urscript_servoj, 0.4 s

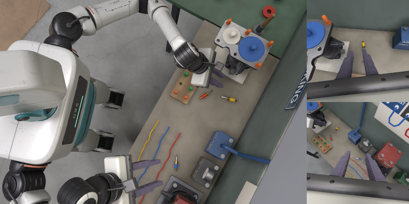R joints 114 41 -61 119 -85 102 62, 419 -120 408, 57 19 -80, 31 -95 0, 46. L joints 61 45 -49 109 -133 89 46, 595 231 174, 62 -2 -79, -3 -100 0, 28. Torso joints 335. Base. Camera 390 -13 1135, -3 11 -99, 98 21 0
servoj([1.9954, 0.7169, -1.0662, 2.0712, -1.4756, 1.7870, 1.0837]) # right
rq_move(163) # right
servoj([1.0670, 0.7781, -0.8602, 1.9037, -2.3277, 1.5520, 0.8084]) # left
rq_move(200) # left
set_torso([0.335])
set_base([0.000, 0.000, 0.0000])

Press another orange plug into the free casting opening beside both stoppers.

servoj([1.9959, 0.7164, -1.0666, 2.0718, -1.4763, 1.7874, 1.0846]) # right
servoj([0.9067, 0.8133, -0.9243, 2.1509, -2.4276, 1.5324, 0.9379]) # left
set_base([0.000, 0.000, -0.0001])
